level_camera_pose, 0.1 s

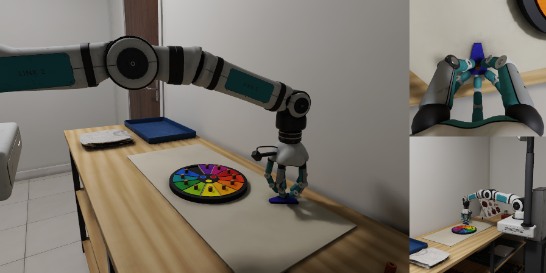R 245 343 652, 6 100 2, 62 -5 78, 30, tips 0 -22 146, 22 -7 146, 14 18 146, -14 19 147, -21 -8 146. Base. Camera 386, 1 28 96, 100 -3 0
R561586413506600502562495578030t500500500i500500500m500500500r500500500l500500500 B500500500

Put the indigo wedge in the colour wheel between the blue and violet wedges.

R561589413506600502562495578021t500504500i496501500m497497500r503496500l503502500
